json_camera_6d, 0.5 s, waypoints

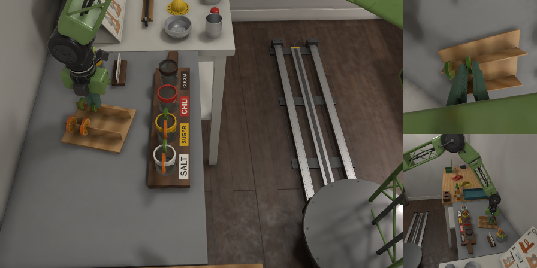R -300 -80 1064, -2 56 83, 98 18 -10, 12. Base. Camera 881, 1 -56 -83
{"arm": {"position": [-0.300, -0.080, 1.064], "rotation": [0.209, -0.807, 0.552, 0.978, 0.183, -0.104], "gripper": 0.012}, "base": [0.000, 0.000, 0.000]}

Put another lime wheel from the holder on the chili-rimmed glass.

{"arm": {"position": [-0.300, -0.081, 1.063], "rotation": [0.209, -0.807, 0.552, 0.978, 0.183, -0.103], "gripper": 0.000}, "base": [0.000, 0.000, 0.000]}
